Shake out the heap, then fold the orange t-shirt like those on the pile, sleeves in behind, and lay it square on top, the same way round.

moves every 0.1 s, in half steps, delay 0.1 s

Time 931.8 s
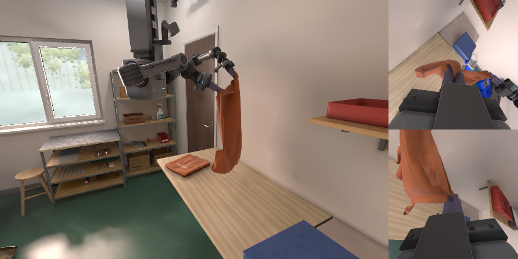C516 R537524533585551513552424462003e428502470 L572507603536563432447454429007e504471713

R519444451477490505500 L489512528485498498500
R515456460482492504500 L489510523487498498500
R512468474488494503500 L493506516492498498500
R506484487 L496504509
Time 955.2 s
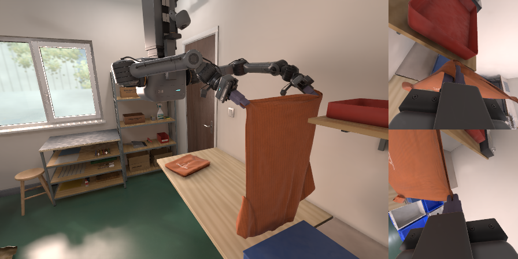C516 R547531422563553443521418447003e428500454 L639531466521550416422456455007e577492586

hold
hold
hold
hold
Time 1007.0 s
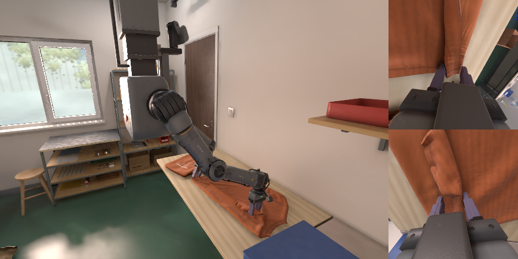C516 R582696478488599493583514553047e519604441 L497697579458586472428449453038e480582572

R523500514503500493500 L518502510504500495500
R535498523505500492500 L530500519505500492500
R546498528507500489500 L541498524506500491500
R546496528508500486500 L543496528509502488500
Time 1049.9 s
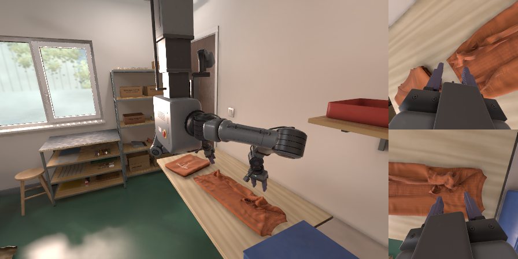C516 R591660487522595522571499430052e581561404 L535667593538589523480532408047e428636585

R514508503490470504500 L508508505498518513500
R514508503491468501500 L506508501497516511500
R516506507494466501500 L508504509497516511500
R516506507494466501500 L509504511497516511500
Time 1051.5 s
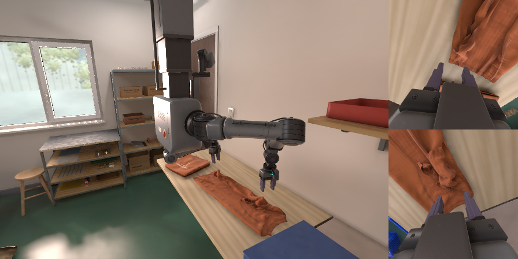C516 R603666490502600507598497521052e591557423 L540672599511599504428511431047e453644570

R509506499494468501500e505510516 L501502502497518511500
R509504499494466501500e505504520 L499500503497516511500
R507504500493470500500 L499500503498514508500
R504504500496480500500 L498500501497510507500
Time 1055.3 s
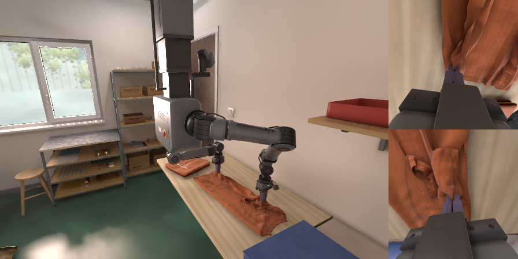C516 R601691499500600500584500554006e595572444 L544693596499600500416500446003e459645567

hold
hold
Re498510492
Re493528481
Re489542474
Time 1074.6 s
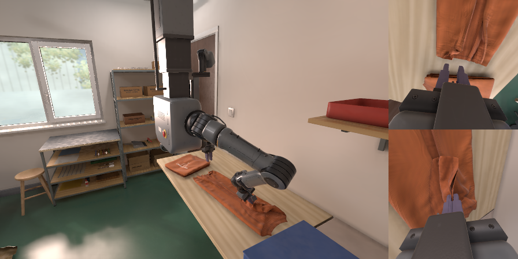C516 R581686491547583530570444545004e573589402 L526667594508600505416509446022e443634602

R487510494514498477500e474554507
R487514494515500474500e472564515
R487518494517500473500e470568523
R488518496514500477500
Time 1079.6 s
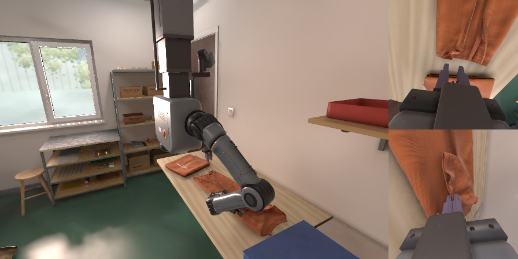C516 R569692485566562543552421534004e556611402 L526667595508600505416509446022e443634602

hold
hold
hold
hold
R500498500500500500524
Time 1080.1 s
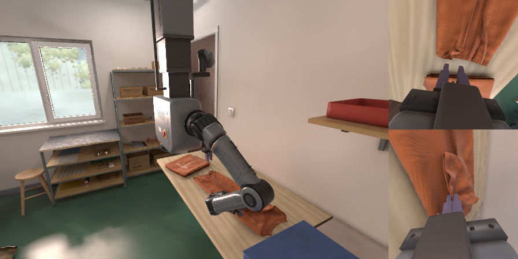C516 R569692485566562543552421534004e556611401 L526667594508600505416509446022e443634602

hold
R500500500
hold
hold
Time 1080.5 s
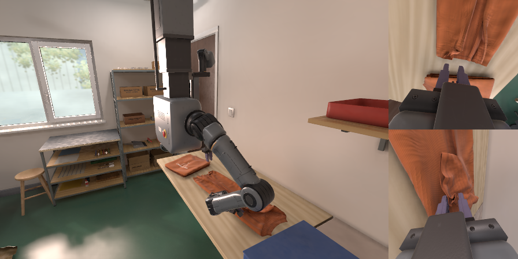C516 R569692485566562543552421534028e556611401 L526667594508600505416509446022e443634602

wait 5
R499500498
R489496493e488502491
R478490488e482500485
R472484482499500503500
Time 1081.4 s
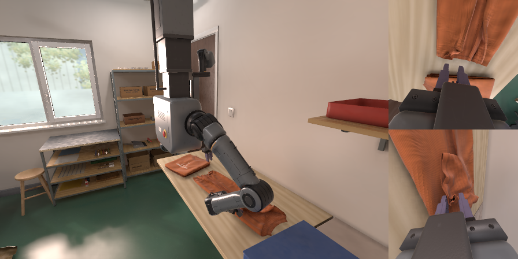C516 R567691484566562543552421534028e555611401 L526667595508600505416509446022e443634602

R472476482496502505500
R479472485491500512500
R484472489486500520500
R490470492486500523500
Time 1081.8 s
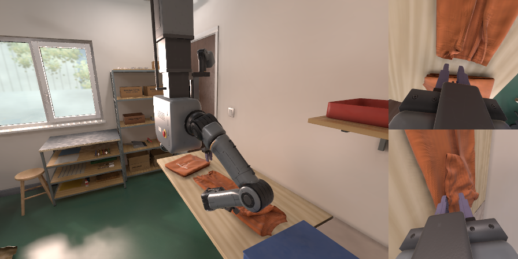C516 R561686480562568539557427537028e553608396 L526667595508600505416509446022e443634601

R491470496487500524500
R493472497486500523500
R498474497486500520500
R503480498490500518500e523440484
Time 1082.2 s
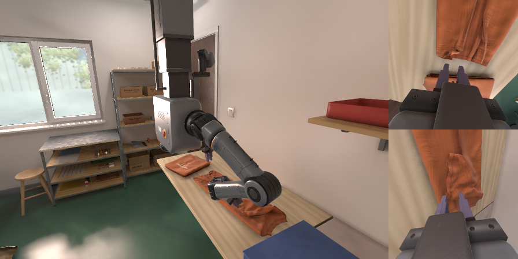C516 R560680479549582531569442544028e557598392 L526667594508600505416509446022e443634601

R507484500492500514500e523440484
R511484498494500513500
R510488501494498513500
R514490496493498511500
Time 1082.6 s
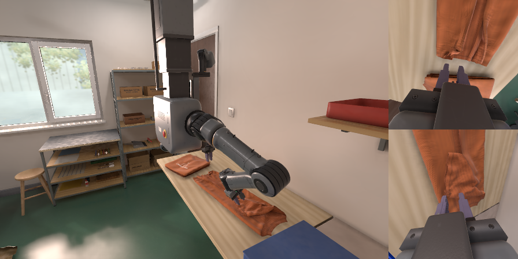C516 R562676479540588526574452547028e561586388 L526667595508600505416509446022e443634602

R516490495495500510500
R517490494495500510500
R527490495491500512500e540488532
R539488495489500513500
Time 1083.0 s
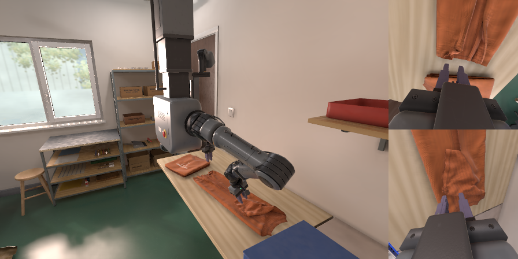C516 R566673478534591523577460549028e564581389 L526667594508600505416509446022e443634602

R552486494488500515500
R559486492486500520500
R567484494486500520500
R575484496487500517500
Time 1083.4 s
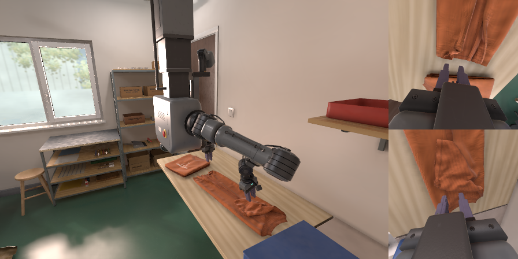C516 R578670477522596515581473552028e572578396 L526667594508600505416509446022e443634601

R566488497489500516500
R550492497493500511500
R528496499497500507500
R512498500
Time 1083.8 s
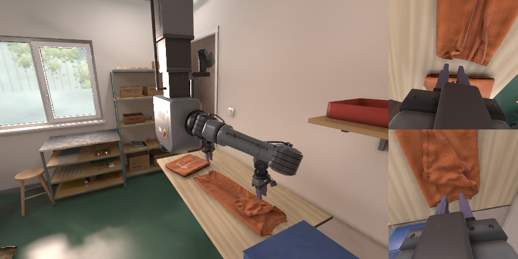C516 R591667476512599508583485554028e577576401 L526667595508600505416509446022e443634601

hold
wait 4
R498502501
hold
hold
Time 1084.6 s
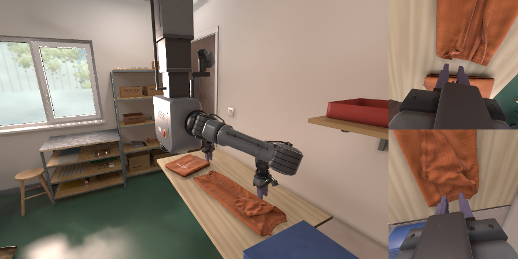C516 R591667477512599508583486554028e577576401 L526667594508600505416509446022e443634601

hold
B499502498
B497508493
B495516486
B493525478
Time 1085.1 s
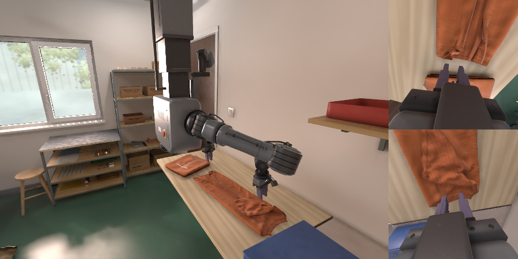C516 R590667476512599508584486553028e575576402 L526667595508600504416509447022e442634603

B491533471
B489540466
B488547460
B487552455
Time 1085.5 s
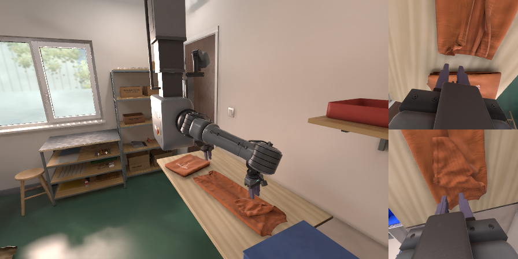C516 R578667477512599507588486546028e557576404 L524667601508600504412509454022e442634616

B486557450
B485561447
R498500501498500501500 B484564444
B484566443
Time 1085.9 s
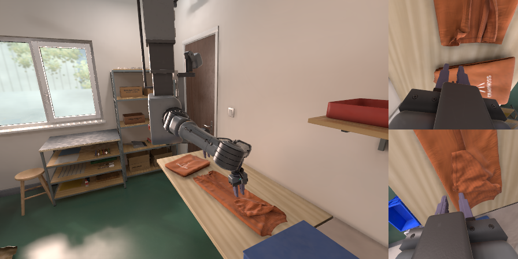C516 R557667482513599505594486532028e526576413 L522667612508600503406509468022e443634639

B484567442
B484568441
B484566442
B484564444
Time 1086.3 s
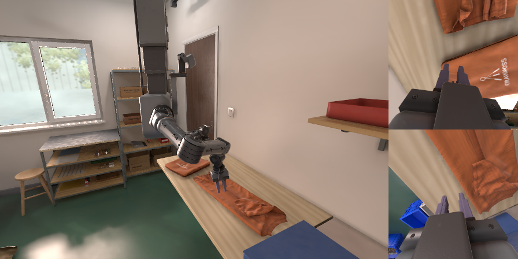C516 R534667492514599502598486515028e491576430 L522667626509600501402509485022e449634667

B485561447
B486557450
B487552455
B488546460
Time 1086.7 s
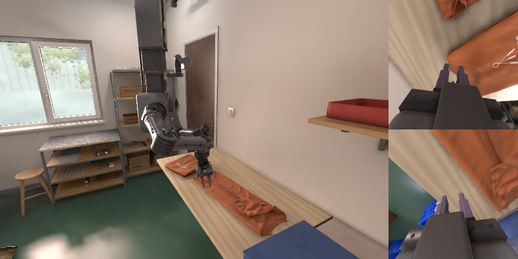C516 R514667505514599500599486499028e461576450 L524667639509600500400509501022e459634691

B490540465
B491533471
B493525478
B495517485
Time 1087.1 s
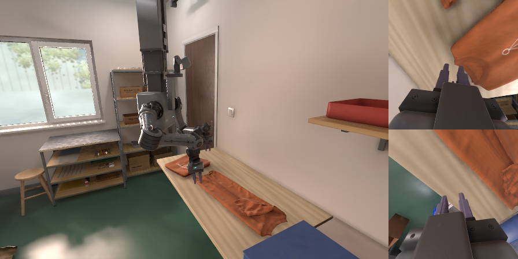C516 R502667515514599498598486488028e444576466 L527667647509600499401509512022e468634706

B497509492
hold
hold
hold
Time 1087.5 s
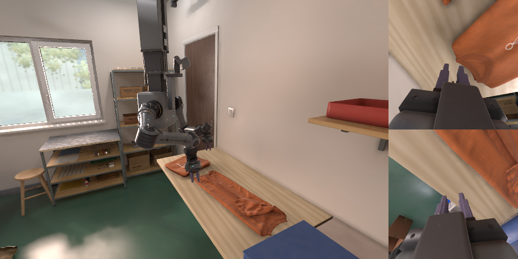C516 R499667518513599498598486485028e439576471 L528667649509600498402509515022e471634710

hold
hold
R500496500 L500496500
R500484500e500484500 L500484500e500484500
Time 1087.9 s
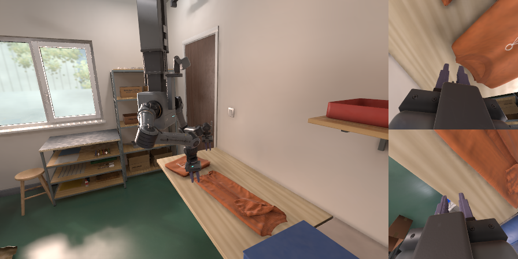C516 R499667518513599498598486485028e439576471 L528667649509600498402509515022e470634710

R500468500e500466500 L500468500e500466500
R502454499e500456500 L502454499e500456500
R500448500e499454498 L500448500e504456502
R498452501e499456498 L500452500e504458502
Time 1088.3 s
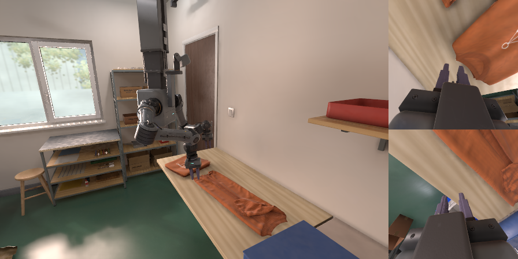C516 R499660517514599498598486485028e439570471 L528660649509600499402509515022e471628710

R500460500e500460500 L500460500e500460500
R502462499e500460500 L500460500e499460498
R502464499e500462500 L500462500e497460499
R500474500e501466502 L500474500e492464495
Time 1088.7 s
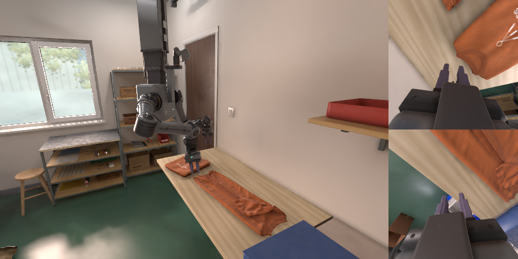C516 R499651518513599498598486485028e439560471 L528650649509600499402509515022e471618710

hold
R498498501
hold
hold
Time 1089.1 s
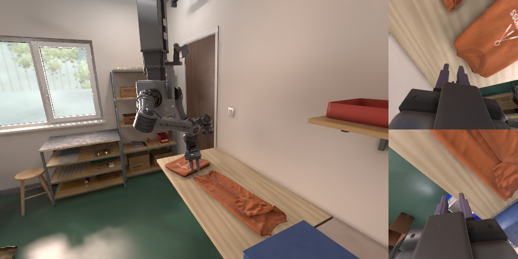C516 R499648518513599498598487485028e439556471 L528648649509600498402509515022e470614709

hold
B501499500
B507494500
B516485500
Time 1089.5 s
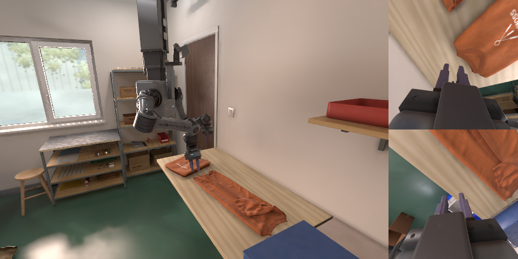C516 R499647517513599498598486485028e439556471 L528647649509600499402509515022e470614709

R503498493 B527475500
B535467500
B541462500
B544460500
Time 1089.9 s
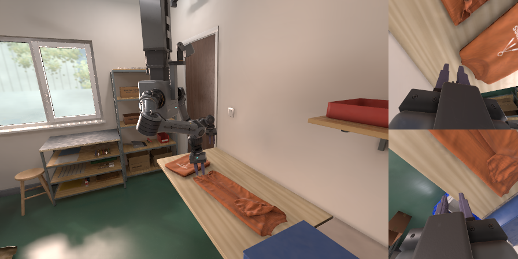C516 R508647503513599498598486485028e447556458 L537647634509600498402509515022e478614697

B543461500
B540464500
B534469500
B525477500
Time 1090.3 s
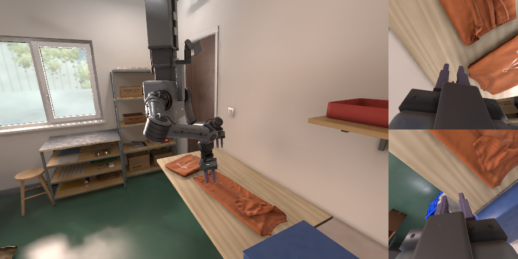C516 R522647481513599498598486485028e460556437 L551647613509600498402509515022e492614676

B515486500
L496500505
hold
hold
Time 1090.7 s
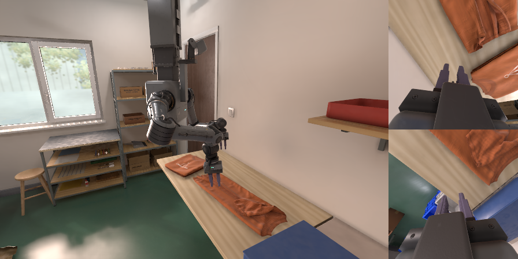C516 R526647475513599498598486485028e466556428 L555647606509600498402509515022e497614667

hold
hold
hold
hold
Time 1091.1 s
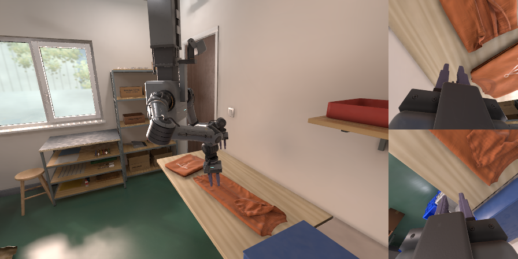C516 R525647475513599498598486485028e466556429 L555647607509600498402509515022e497614667

R498504515500504500536 L497504499500504500540
R492510533501508502500 L494510499500508500540
R485516556501512502500 L490516499501512502540
R483520572501516502500 L487520498501516502540
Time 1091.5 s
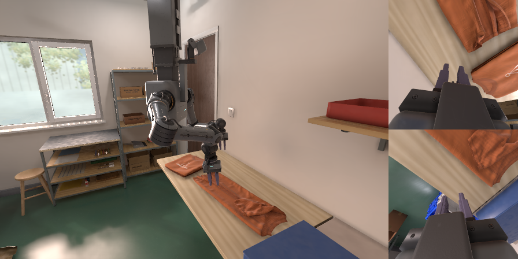C516 R524649480513599498597487481030e468557429 L554649607508600498402509519031e496614667

R482522581502518503500 L487522498501518502500
R482524581502520503500e574518532 L485522498501518502500
R482524581501520502500e589498537 L486522497501518502500
R483522579501518502500e591494545 L487524498501520502500
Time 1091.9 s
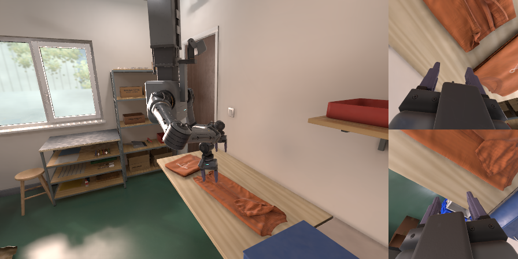C516 R520654498511599497594489467064e481563435 L551654606507600498406507532063e492616665

R481522580502518503500e589500553 L487522498501520502500
R481522580502518503500e585506563 L485522498501518502500
R481522580502518503500e583504571 L485522498501518502500
R481522580502520503500e572514575 L486522497501518502500
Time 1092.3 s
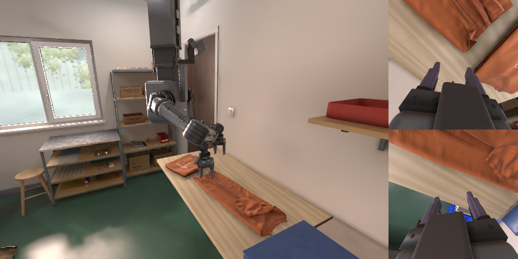C516 R516659515509600497589491455064e501564447 L548659606505600498411505546063e487617663

R484522580502520503500e565518580 L487524498501518502500
R481522580502518503500e558518584 L486524499501518502500
R481522580502518503500e547524584 L485522498500518500500
R481522580502518503500e542520587 L485522498501518502500
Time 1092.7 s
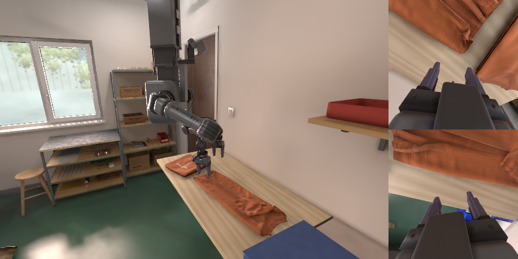C516 R512664533506600497581494442064e516567465 L545664605503600498419504558063e482618661

R479522581502518503500e538516589 L487522498501518502500
R484522580501518502500e526526588 L487522498501518502500
R482522581501520502500e514534580 L485522498501518502500
R480522583504520502500 L485522498501518502500
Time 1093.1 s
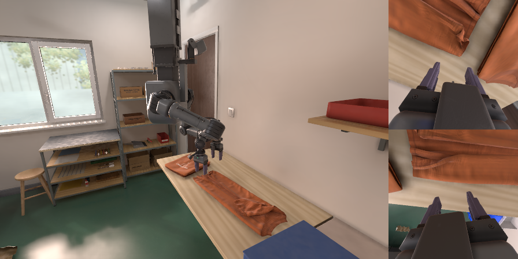C516 R508669551503600498573496431064e523572484 L542669605502600499427502569063e477619658

R481522580504518502500 L486524497501518502500
R483522579501518502500 L486522497501518502500
R481522580501518502500 L487522498501518502500
R483522579502518503500 L487522501500518500500
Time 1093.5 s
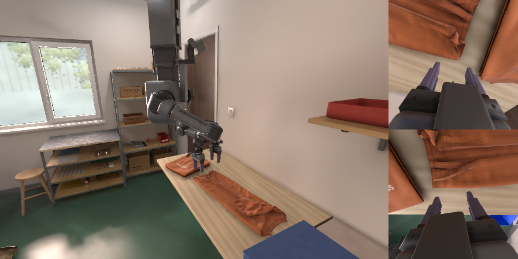C516 R504674568502600499562498421064e523580501 L539674604500600500438501578063e473620655

R485518561501514502500 L489518497500516500500
R490512541503508501500 L492512498500510500500e480500491
R496504521502504499500 Le488498496
R500500504500502500500
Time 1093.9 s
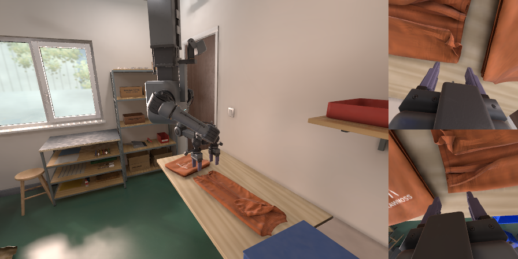C516 R501677581500600500554500416064e520586513 L536677604500600500446500584063e467620652

hold
hold
R499510498 L500510500e489502490
R499524498e498504501 L502524499e480502475
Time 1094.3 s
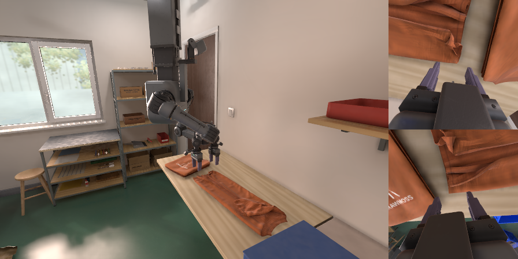C516 R501677581500600500554500416064e520586514 L537677604500600500446501584063e467620652

R497540495 L502540499e469502458
R500548496 L503550501e464500445
R500554496e476532491 L501554502500500500500e465500444
R500556496e469540488 L501554502e473496448
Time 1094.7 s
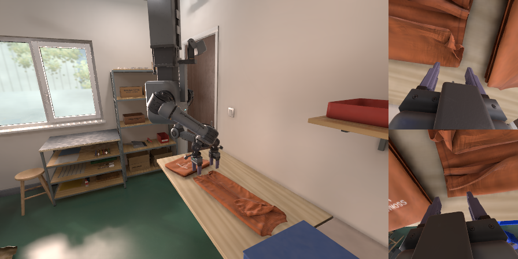C516 R501687580500600500554500416064e519588514 L537687604500600500446500584063e461621642

R499556498e472534493 L501554502e480498456
R500552500e480522503 L500552500e488498465
R501540502 L500542500
R501528502 L500528500
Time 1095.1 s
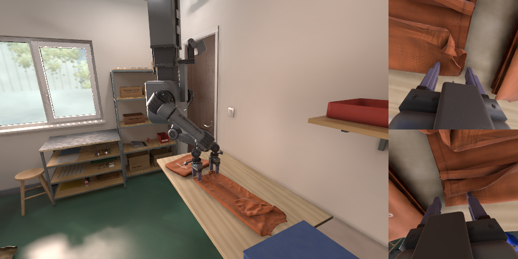C516 R501698579500600500554500416064e513596513 L537698604500600500446500584063e456621632

R500514500 L500514500
hold
hold
hold
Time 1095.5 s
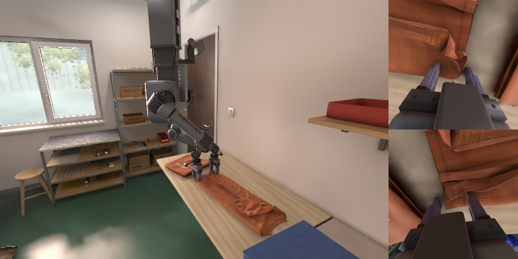C516 R501700580501600499554499416064e512597514 L537700604501600499446501584063e455620629

hold
R499510498504500502460 L498508501504500502460
R499510498504500502460 L498508501504500502460
R501508497502500503460 L500508500503500501460
R502510496 L501508497e508502514
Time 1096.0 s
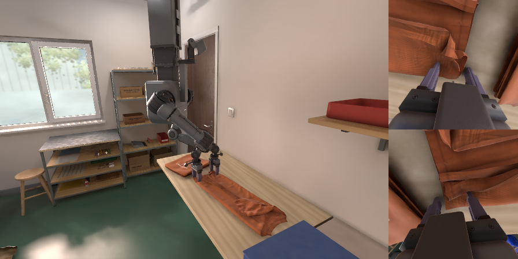C516 R501700580501600499554499416064e512597514 L537700604500600499446501584063e456620630

R503510493 L501508497504500502460e512504519
R499508498504498502460 L497508502504500502490e511504514
R494508501504498502490 L494508506502498503490e510502508
R494510499502500503490 L495510503502500503490e510502505
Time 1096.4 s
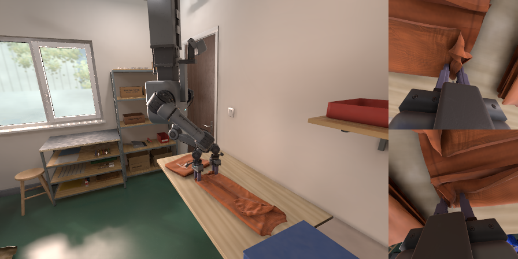C516 R502700578502600499554498416026e512596513 L539700602501600499446502584019e457621631

R496510498502500503490 L496510500504500502491e509502504
R499510494502500503490 L496508500504500502492e509504504
R499510491502500503490 L498510497501500502494e508504502
R499510491502500503490 L498510497501500502494e507502500
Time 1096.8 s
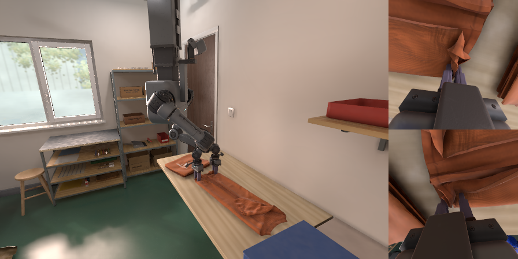C516 R503700578501600500554499416023e513596512 L539700602501600500446501584011e458621632

R497510495501500502492 L498510497501500502494
R499510494499500503492
R499510491499500503490 L498510497
R497510495501500502495
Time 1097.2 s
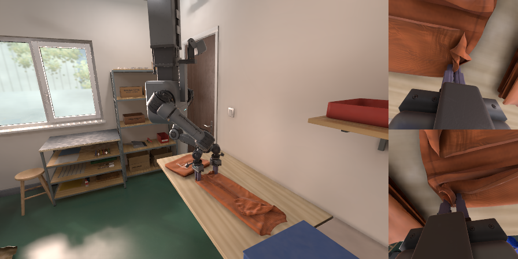C516 R503700577501600500554499416011e513596511 L539700601500600499446501584007e459621631

R495510496501500502495
R495510496499500503495
R495510496499500503495
hold
